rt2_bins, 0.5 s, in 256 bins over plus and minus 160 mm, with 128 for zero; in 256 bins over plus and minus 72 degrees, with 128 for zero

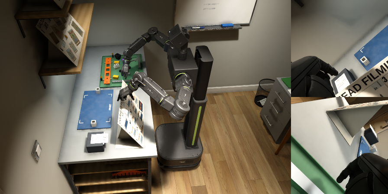R 473 -248 72, 21 -1 -98, 8 100 1, 21, tips 13 16 105, 13 63 105, 5 37 62, -8 34 56, -18 33 50. L 468 301 325, 0 0 -100, -100 0 0, 60, tips 13 11 103, 13 -88 104, 5 -37 62, -9 -34 55, -18 -33 51. Base. Camera 410 1396 1386, -5 -72 -69, -100 8 -2

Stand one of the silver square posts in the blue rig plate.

0 130 128 118 127 128 129 188 128 128 128 128 128 128 128 128 128 128 128 128 128 128 128 128 128 128 128 128 128 65 128 128 128 128 128 128 128 128 128 128 128 128 128 128 128 128 128 128
